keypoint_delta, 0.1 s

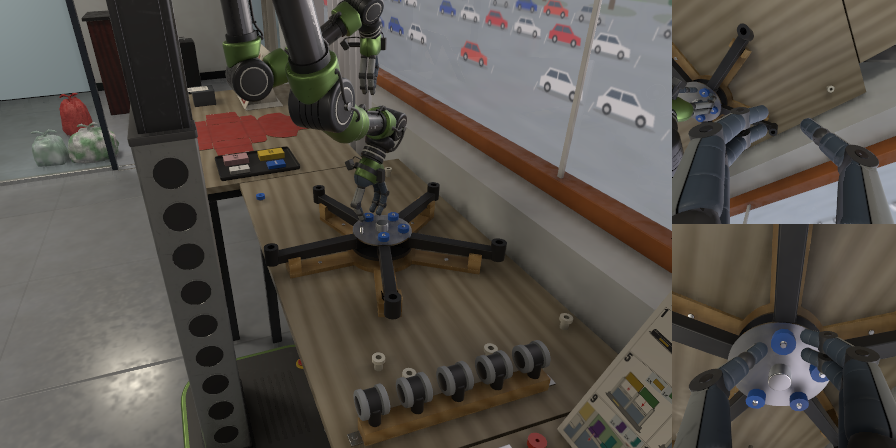R 68 637 1154, 0 100 0, 69 0 72, 36, tips 0 -27 145, 12 26 146, -12 26 146. L 88 378 1428, 0 100 0, 30 0 96, 36, tips 0 27 146, 12 -26 146, -12 -26 147. Base. Camera 740, -2 50 86, 100 3 0

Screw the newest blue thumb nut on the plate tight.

R500505500509500497489500502t500500500i500500500m500499500 L500500500502500504499500495t500501500i500500500m500500500 B500500500
